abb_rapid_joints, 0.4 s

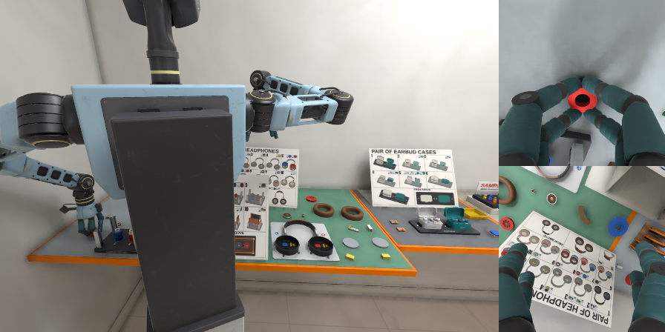R joints 109 94 -90 129 -79 105 127, 332 -360 379, 0 0 -100, 0 100 0, 112, tips 19 -66 131, 19 66 131, -19 66 131, -19 -66 131. L joints 63 56 -105 86 -105 53 26, 434 326 17, 0 0 -100, 98 -18 0, 0, tips 20 8 129, 19 -9 130, -19 -7 129, -19 10 130. Torso joints 847. Base. Camera -522 27 590, 87 -35 -35, -37 -93 0
T_ROB_R: MoveAbsJ [108.7,94.1,-90.0,129.1,-79.0,105.2,126.5], vmax, fine, tool0;
T_ROB_R: g_MoveTo 111.7;
T_ROB_R: Set_thumb [18.6,-65.9,131.1];
T_ROB_R: Set_index [18.6,65.7,131.2];
T_ROB_R: Set_middle [-18.6,65.7,131.2];
T_ROB_R: Set_ring [-18.6,-65.7,131.2];
T_ROB_L: MoveAbsJ [63.5,55.8,-104.9,85.6,-105.1,52.6,26.5], vmax, fine, tool0;
T_ROB_L: g_MoveTo 0.0;
T_ROB_L: Set_thumb [19.6,7.6,129.3];
T_ROB_L: Set_index [18.6,-8.6,129.6];
T_ROB_L: Set_middle [-18.6,-7.4,129.1];
T_ROB_L: Set_ring [-18.6,9.5,129.7];
Set_torso [846.6];
Set_base [0.0,0.0,0.0];

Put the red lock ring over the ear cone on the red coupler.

T_ROB_R: MoveAbsJ [108.7,94.1,-90.0,129.2,-79.1,105.2,126.5], vmax, fine, tool0;
T_ROB_L: MoveAbsJ [69.8,62.0,-104.1,95.6,-104.2,59.2,28.3], vmax, fine, tool0;
T_ROB_L: Set_thumb [18.6,0.0,125.9];
T_ROB_L: Set_index [18.6,6.5,122.0];
T_ROB_L: Set_middle [-18.6,6.1,122.1];
T_ROB_L: Set_ring [-18.6,-5.1,122.8];
